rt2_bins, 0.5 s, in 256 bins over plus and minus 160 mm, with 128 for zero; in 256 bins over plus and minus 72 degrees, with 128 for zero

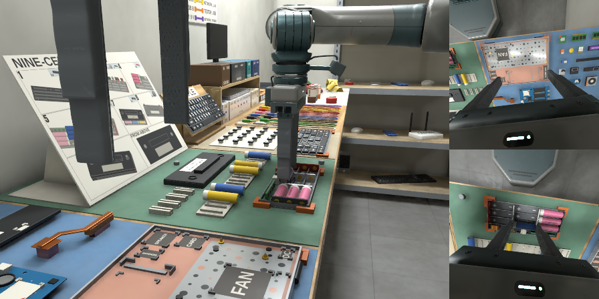R 464 40 43, 0 0 -100, 4 100 0, 65. L 530 496 214, 0 0 -100, 0 100 0, 128. Base. Camera 376 781 277, 27 -93 -26, -96 -28 -1

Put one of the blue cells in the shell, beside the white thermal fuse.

0 128 129 123 128 128 128 146 128 128 128 128 128 128 0 128 128 128
